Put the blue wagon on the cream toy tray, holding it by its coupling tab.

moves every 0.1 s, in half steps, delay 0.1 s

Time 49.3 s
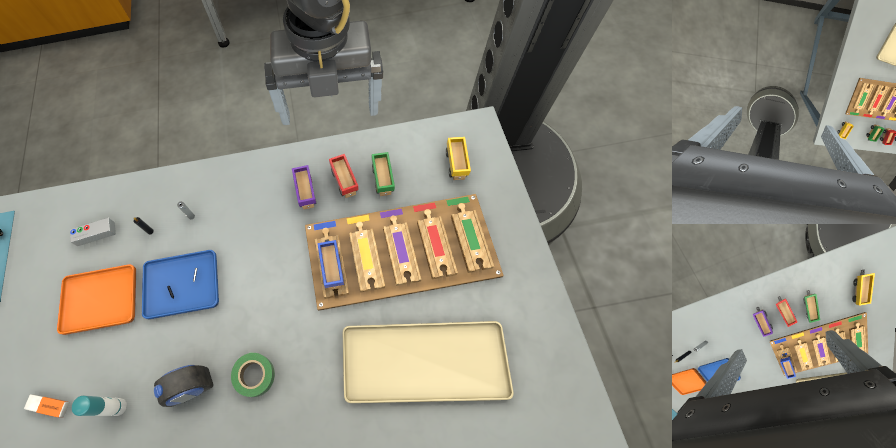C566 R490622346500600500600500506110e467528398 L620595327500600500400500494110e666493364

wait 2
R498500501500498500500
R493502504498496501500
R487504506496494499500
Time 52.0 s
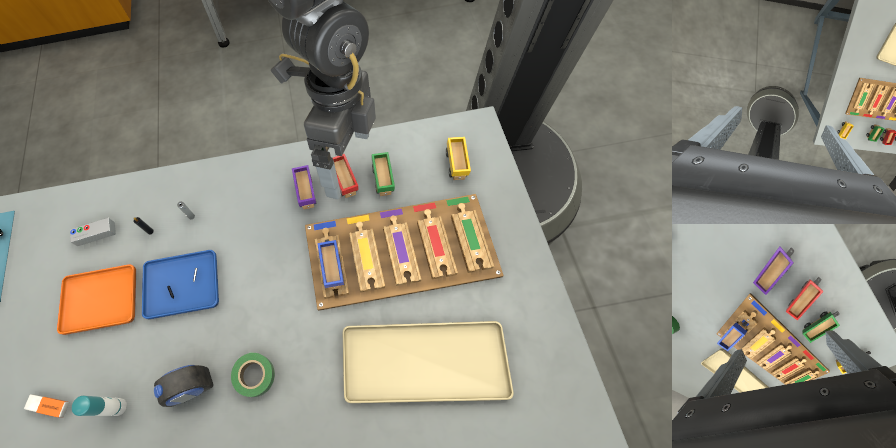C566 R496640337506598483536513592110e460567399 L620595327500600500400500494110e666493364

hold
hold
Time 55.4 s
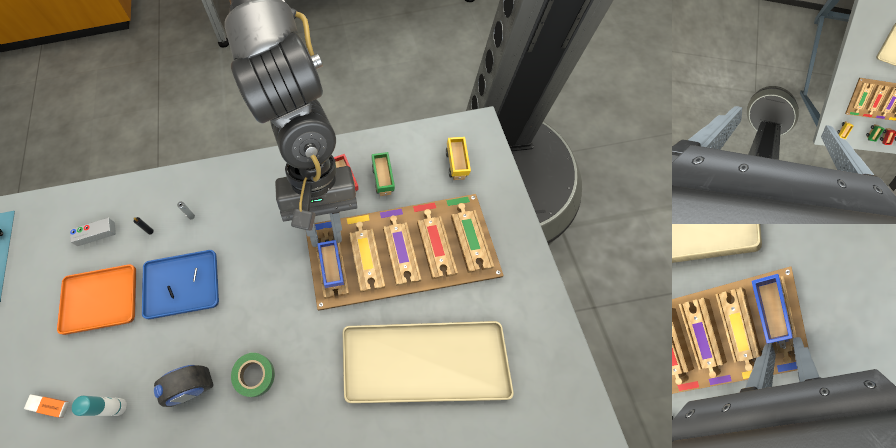C566 R485665317505595470401500485026e463573391 L620595327500600500400500494110e666493364

hold
R500500500500500500474
hold
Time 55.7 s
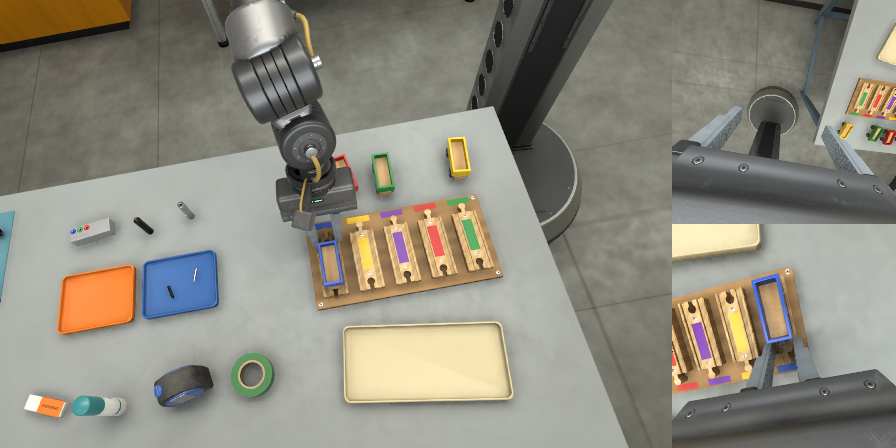C566 R485665317505595470401500485026e463573391 L620595326500600500400500494110e666493364

hold
hold
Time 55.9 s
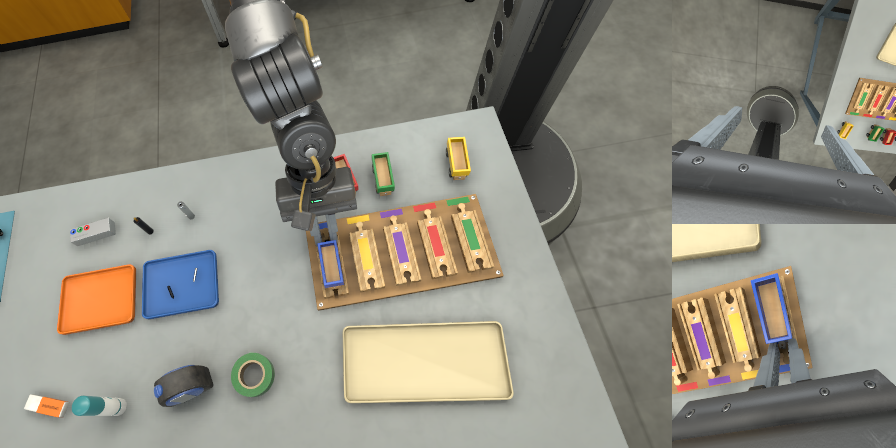C566 R485665317505595470401500485008e463573391 L620595327500600500400500494110e666493364

hold
hold
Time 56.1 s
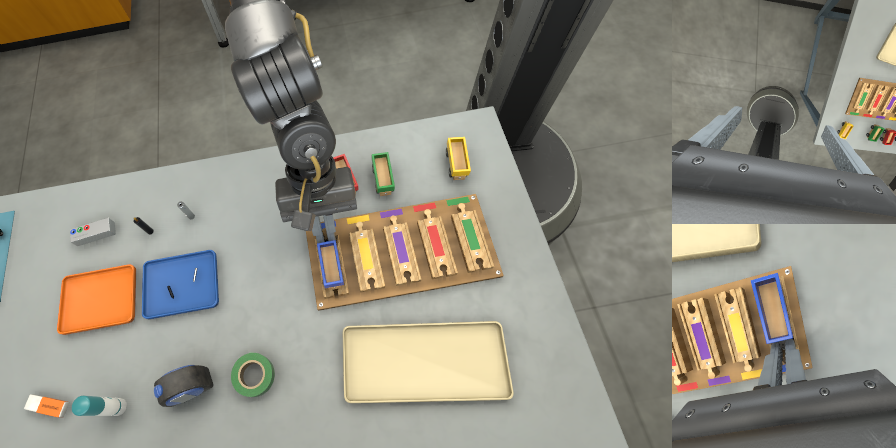C566 R485665317505595470401500485007e463573391 L620595327500600500400500494110e666493364

R503484501
R504466499
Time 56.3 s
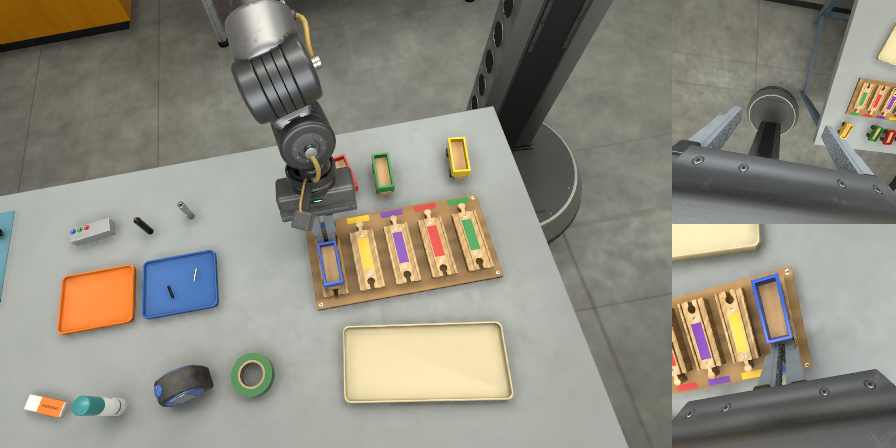C566 R485665317505595470401500485007e463573391 L620595327500600500400500494110e666493364

R510442491500502500500
R520432479500510500500
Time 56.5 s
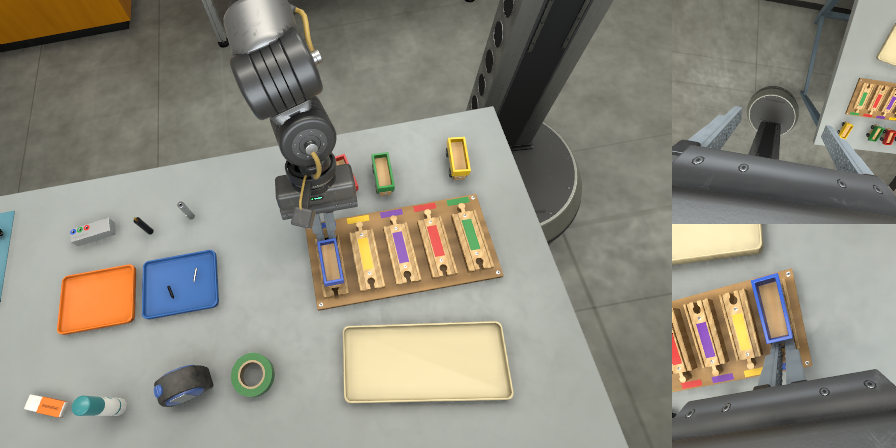C566 R485662317505595470401500485007e463572391 L620595326500600500400500494110e666493364

R541446457500528500500
R557472437500546500500
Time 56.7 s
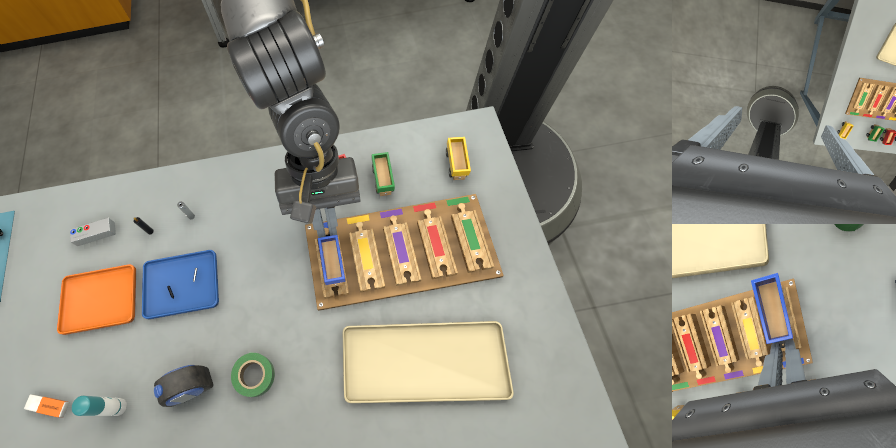C566 R487655315504595469401500488007e463570391 L620595327500600500400500494110e666493364

R566492426501558502500
R570498423501566502500e564516380
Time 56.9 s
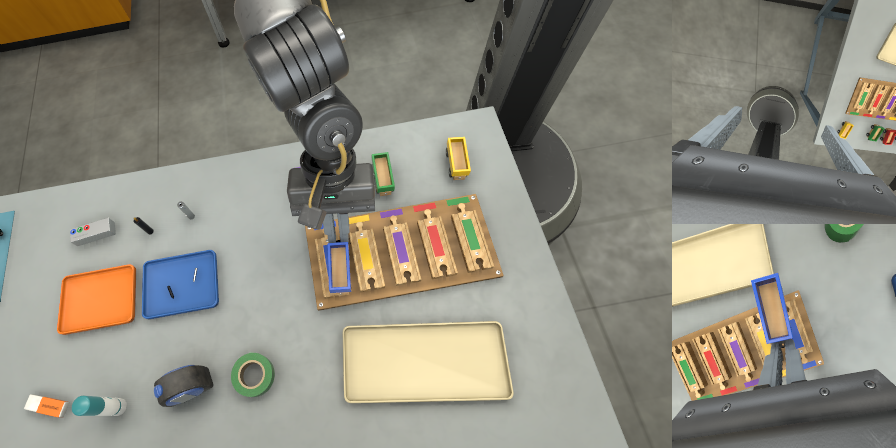C566 R492652309500595469400501503007e466572383 L620595327500600500400500494110e666493364

R569500427501568502500e574504379 L502500499
R568498432501568502500e587490379
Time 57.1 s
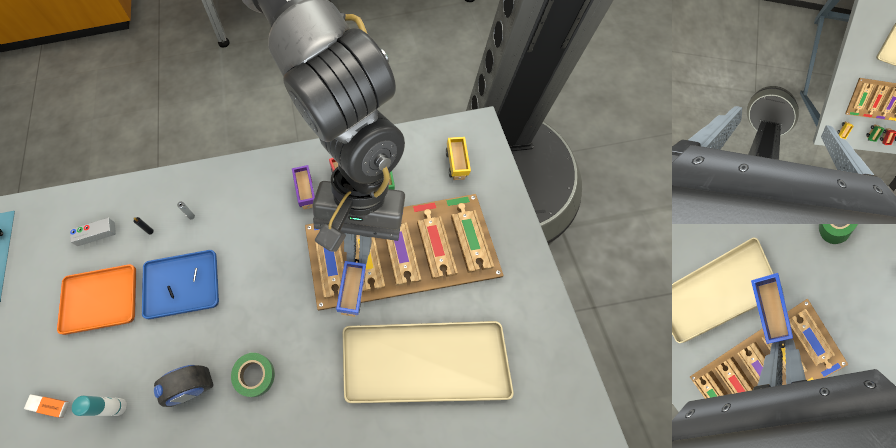C566 R499652301493595471403501526007e472574371 L620595326500600500400500494110e666493364

R569498434500570500500e598474382
R568498432499570503500e612466386
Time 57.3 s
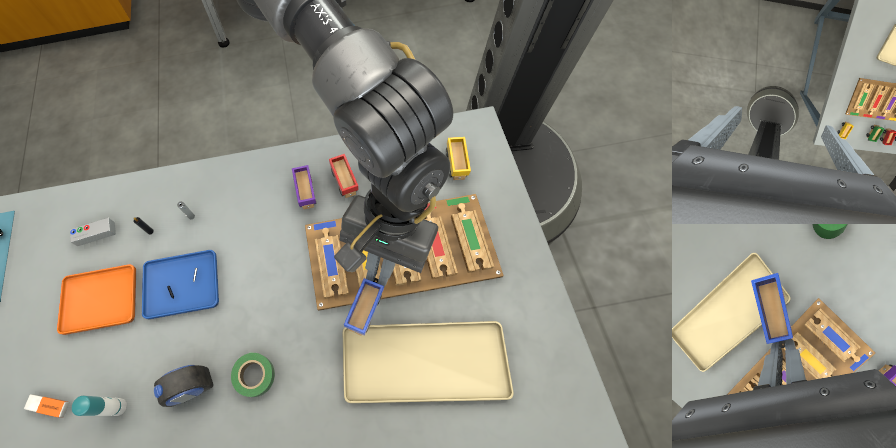C566 R506652294486595474413500549007e480573359 L620595326500600500400500494110e666493364

R568498430499568503500e624464395
R570500429501570502500e639468404
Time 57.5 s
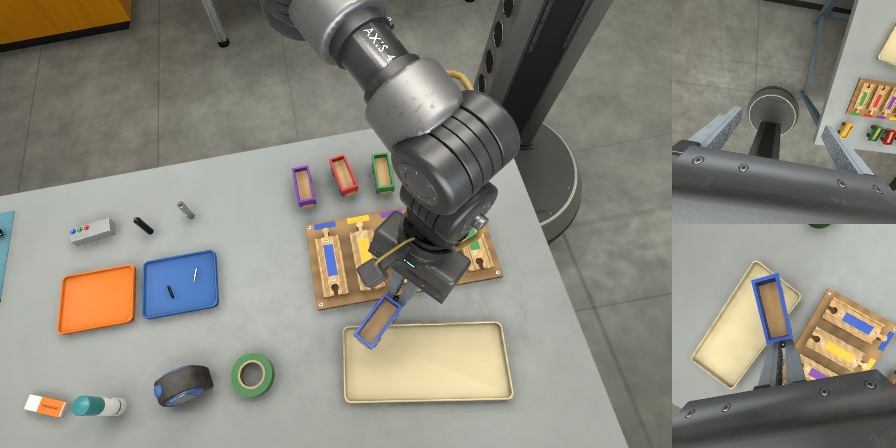C566 R513652287479595478427500569007e491570348 L620595327500600500400500494110e666493365

R569506434500570500500e651478415
R566514439498568501500e663492426
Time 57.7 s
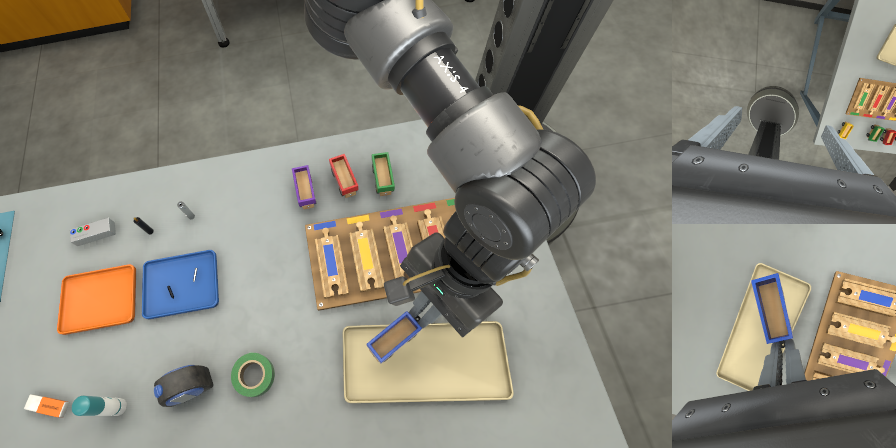C566 R520652280474595484446499584007e505567337 L620595327500600500400500494110e666494365

R547534457499564503500e654514450
R528550476499558503500e635542469
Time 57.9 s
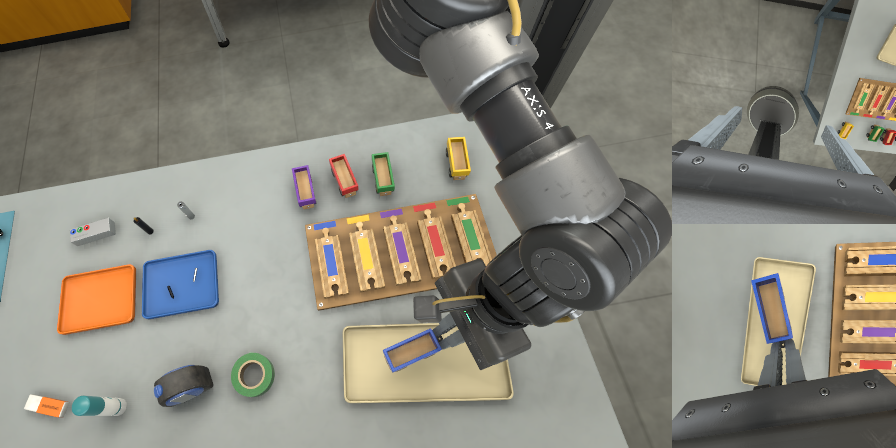C566 R527653273471595491469499595007e522565330 L620595326500600500400500494110e666493364

R511550490498540501500e588548486
R503534497497522499500e547534495
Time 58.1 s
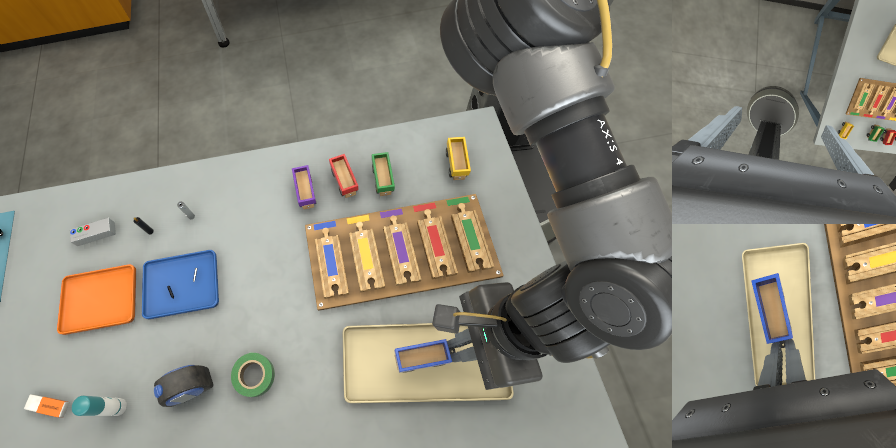C566 R530658271469595498490499599007e537569326 L621595327500600500400500494110e666493364

R498518501e516516499
R499506503500502500500e504506501
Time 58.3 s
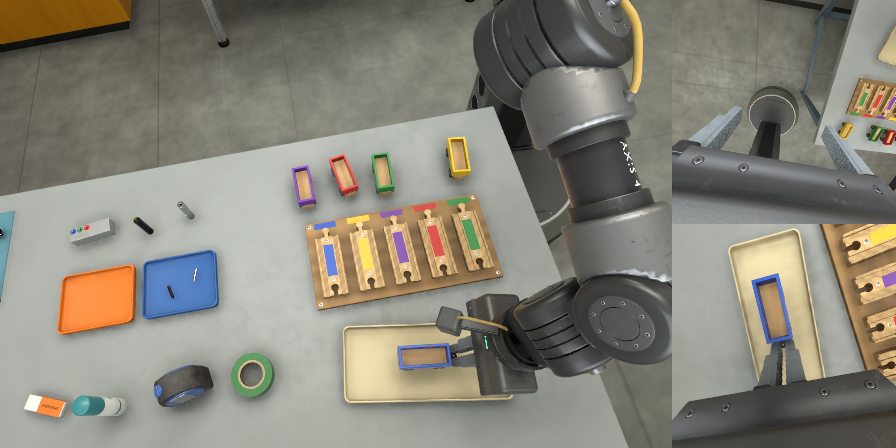C566 R531662270469595500499500600007e542573326 L620595326500600500400500494110e666493364

Re501504497
R500498500
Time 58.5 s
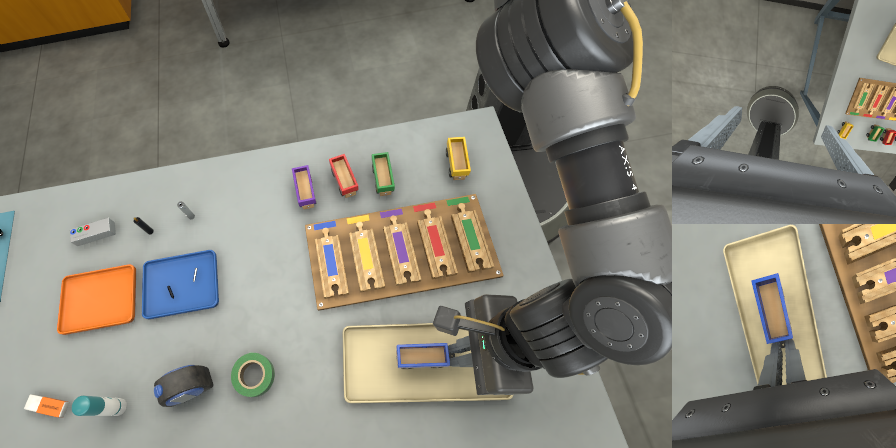C566 R530663270469595500500500600007e543574326 L620595327500600500400500494110e666493364

hold
hold
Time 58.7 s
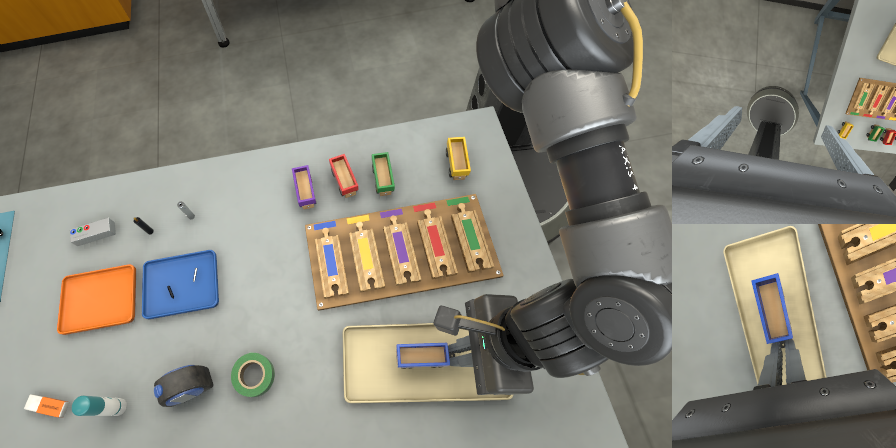C566 R530663270469595500500500600007e543574326 L620595327500600500400500494110e666493364

R500512500
R500524500
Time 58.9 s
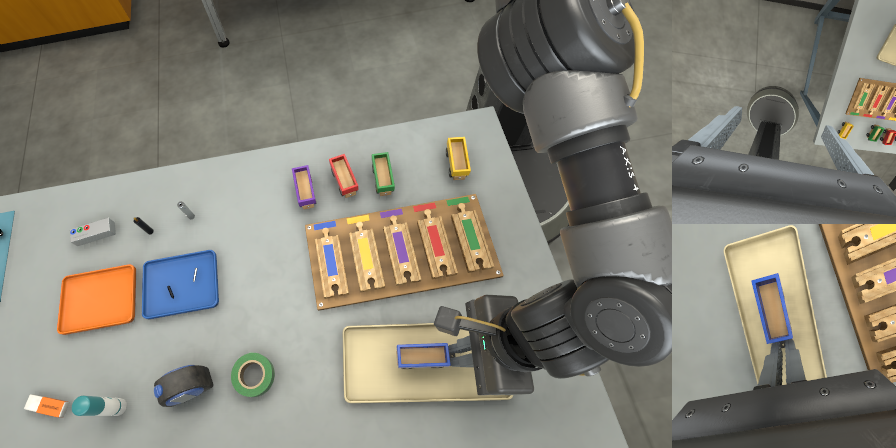C566 R530663270469595500500500600007e543574326 L620595326500600500400500494110e666493364

R501526502
R502520499
